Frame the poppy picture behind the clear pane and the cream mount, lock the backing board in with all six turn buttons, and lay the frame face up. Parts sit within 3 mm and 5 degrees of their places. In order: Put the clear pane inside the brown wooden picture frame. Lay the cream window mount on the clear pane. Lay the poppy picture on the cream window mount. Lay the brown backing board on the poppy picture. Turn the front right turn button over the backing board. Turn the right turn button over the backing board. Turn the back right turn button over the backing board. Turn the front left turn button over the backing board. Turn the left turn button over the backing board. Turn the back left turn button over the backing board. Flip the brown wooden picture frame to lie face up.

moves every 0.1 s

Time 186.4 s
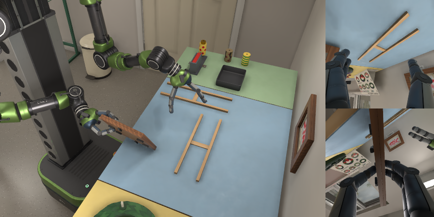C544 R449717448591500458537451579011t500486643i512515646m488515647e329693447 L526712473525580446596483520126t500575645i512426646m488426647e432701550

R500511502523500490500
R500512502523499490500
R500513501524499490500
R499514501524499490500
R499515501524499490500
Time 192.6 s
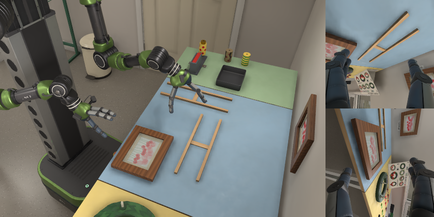C544 R443715448585537462534407484126t500426646i512574647m488574647e316688463 L526711473525580446596483520126t500575645i512426646m488426647e432701550

hold
hold
hold
hold
hold
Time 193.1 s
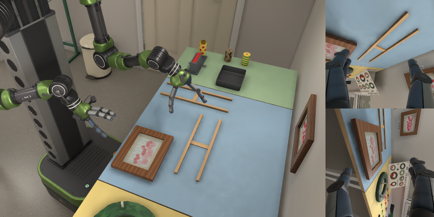C544 R443715448585537462534407484126t500425646i512574646m488574646e316688462 L526711473525580446596483520126t500575645i512426646m488426647e432701550

hold
hold
hold
hold
hold
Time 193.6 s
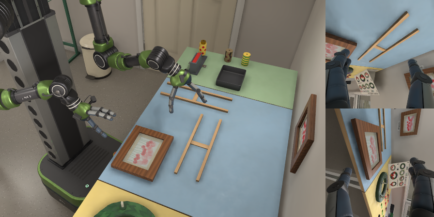C544 R443715448585537462534407484126t500425646i512574646m488574646e316688462 L526711473525580446596483520126t500575645i512426646m488426647e432701550

done
